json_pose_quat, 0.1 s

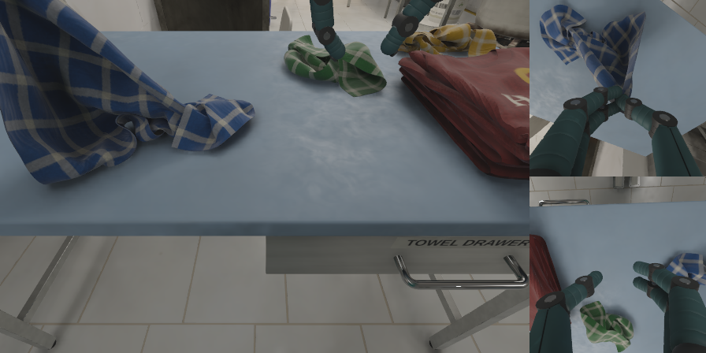R 473 -101 961, 0 0 -100, -2 100 0, 40, tips 0 -29 145, 12 28 146, -12 28 147. L 530 282 1047, 19 0 -98, -42 90 -8, 0, tips 0 6 145, 12 -3 146, -12 -2 146. Base. Head 0 45. Camera 190 0 1047, 71 0 -70, 0 -100 0
{"right": {"position": [0.473, -0.101, 0.961], "rotation": [0.002, -0.010, 1.000, 0.000], "gripper": 0.040, "thumb": [0.000, -0.029, 0.145], "index": [0.012, 0.028, 0.146], "middle": [-0.012, 0.028, 0.147]}, "left": {"position": [0.530, 0.282, 1.047], "rotation": [0.095, -0.218, 0.971, -0.019], "gripper": 0.000, "thumb": [0.000, 0.006, 0.145], "index": [0.012, -0.003, 0.146], "middle": [-0.012, -0.002, 0.146]}, "base": [0.000, 0.000, 0.000], "head": [-0.002, 0.780]}

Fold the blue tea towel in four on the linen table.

{"right": {"position": [0.473, -0.100, 0.961]}, "left": {"thumb": [0.000, -0.017, 0.131], "index": [0.012, 0.016, 0.136], "middle": [-0.012, 0.016, 0.136]}, "base": [0.003, 0.035, 0.002]}
